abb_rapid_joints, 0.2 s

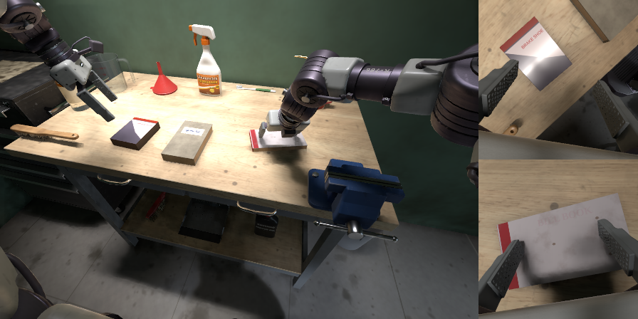R joints 108 6 -115 77 -52 -5 -34, 692 19 937, 53 17 -83, 30 -95 0, 104. L joints -36 139 2 66 -32 65 67, 553 496 1055, 18 -29 -94, -84 -54 0, 104. Torso joints 639. Camera 133 20 1358, 69 16 -71, 23 -97 0
T_ROB_R: MoveAbsJ [108.3,6.0,-114.6,76.9,-52.0,-5.1,-33.9], vmax, fine, tool0;
T_ROB_R: g_MoveTo 103.8;
T_ROB_L: MoveAbsJ [-35.9,139.5,1.6,65.9,-32.4,65.1,66.8], vmax, fine, tool0;
T_ROB_L: g_MoveTo 104.0;
Set_torso [638.9];

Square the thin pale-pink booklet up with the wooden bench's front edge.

T_ROB_R: MoveAbsJ [108.1,1.6,-112.3,80.3,-59.1,-8.1,-20.9], vmax, fine, tool0;
T_ROB_R: g_MoveTo 104.0;
T_ROB_L: MoveAbsJ [-36.1,139.6,1.6,65.6,-32.3,65.3,66.8], vmax, fine, tool0;
